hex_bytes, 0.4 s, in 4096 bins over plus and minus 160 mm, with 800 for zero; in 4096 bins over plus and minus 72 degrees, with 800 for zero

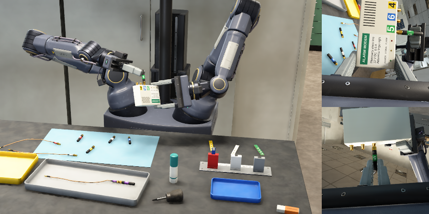R -64 575 1600, 83 14 -54, 47 34 81, 8. L -9 662 1604, -99 13 -6, -15 -88 46, 70. Camera 845, 1 40 92, 100 -1 0

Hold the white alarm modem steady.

7F98018027FA8177FBCDA80080080080080080074E
